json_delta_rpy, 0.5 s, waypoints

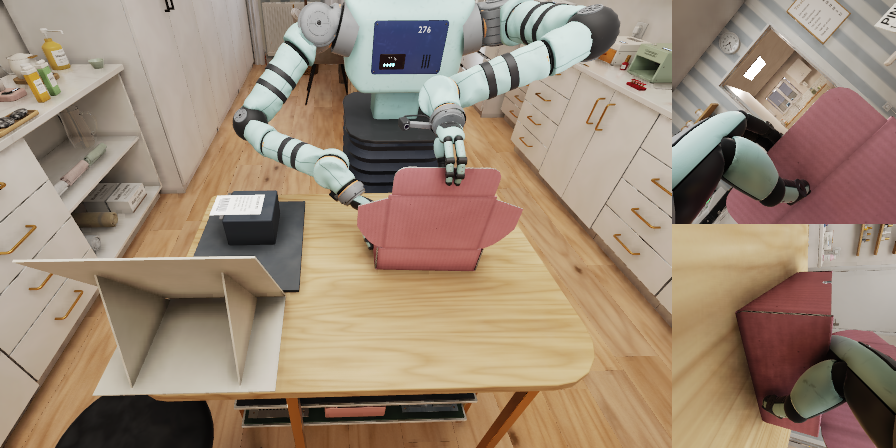R 502 -107 24, 67 2 -74, 5 100 7, 14, tips 13 25 105, 17 51 105, 3 53 105. L 565 -6 235, 62 -3 -78, -78 4 -62, 34, tips 13 -16 104, 18 -62 105, 3 -63 105. Base. Camera 1079 -215 565, -77 2 -64, 3 100 0

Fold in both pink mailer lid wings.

{"right": {"position": {"x": 0.5, "y": -0.9, "z": -3.1}, "rotation": {"roll": -0.2, "pitch": -0.2, "yaw": 0.0}, "grip": 0.07, "thumb": {"thumb_x": 0.0, "thumb_y": -1.0, "thumb_z": 0.0}, "index": {"index_x": 0.0, "index_y": -10.0, "index_z": 0.2}, "middle": {"middle_x": 0.0, "middle_y": -9.4, "middle_z": 0.1}}, "left": {"position": {"x": 2.3, "y": 0.0, "z": -15.5}, "rotation": {"roll": -0.2, "pitch": -4.6, "yaw": -0.1}, "thumb": {"thumb_x": 0.0, "thumb_y": 0.3, "thumb_z": 0.0}, "index": {"index_x": 0.0, "index_y": -0.2, "index_z": 0.8}}, "base": {"forward": 0.0, "left": 0.1, "turn_left": 0.0}}
